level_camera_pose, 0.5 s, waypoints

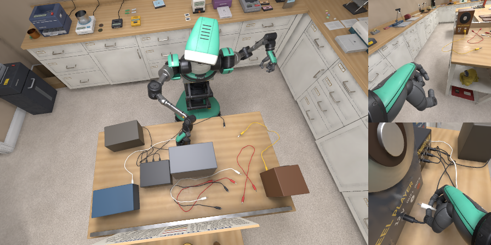R -48 1080 319, 31 83 -47, -95 29 -12, 1, tips 18 35 107, 19 56 109, 7 45 63, -10 42 56, -22 42 51. L 539 966 863, -36 88 -31, -66 0 75, 15, tips 17 -26 106, 17 -68 107, 6 -43 75, -10 -40 66, -21 -39 59. Base. Camera 1110, -5 90 43, 100 5 0
R488770330531583453405529488001t500500500i500500500m500500500r500500500l500500500 L635741466464588469434500575015t500500500i500500500m500500500r500500500l500500500 B500500500

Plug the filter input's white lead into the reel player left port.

R487770327530583454405529490000t501512493i503486491l501499500 Li500501500m500500499l501500500
